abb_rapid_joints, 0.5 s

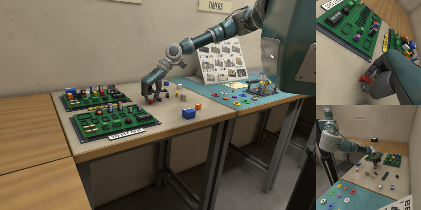R joints 53 86 -80 106 104 -31 -40, 439 -333 870, 1 0 -100, 72 70 1, 4, tips 15 33 124, 16 60 125, 7 44 74, -10 40 66, -21 39 59. Torso joints 733. Base. Camera 204 438 1178, 24 -90 -38, -96 -27 5
MoveAbsJ [52.8,85.7,-80.5,105.6,104.4,-31.5,-39.8], vmax, fine, tool0;
g_MoveTo 4.1;
Set_thumb [15.0,32.7,124.0];
Set_index [15.6,59.9,125.2];
Set_middle [6.6,43.6,74.5];
Set_ring [-9.6,40.4,65.8];
Set_little [-21.3,39.4,59.3];
Set_torso [733.0];
Set_base [0.0,0.0,0.0];

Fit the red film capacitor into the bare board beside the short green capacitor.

g_MoveTo 0.0;
Set_thumb [15.8,42.8,121.3];
Set_index [17.3,48.8,121.8];
Set_middle [6.6,43.6,72.0];
Set_ring [-9.6,40.4,63.8];
Set_little [-21.3,39.4,57.3];
Set_base [0.0,0.1,0.0];
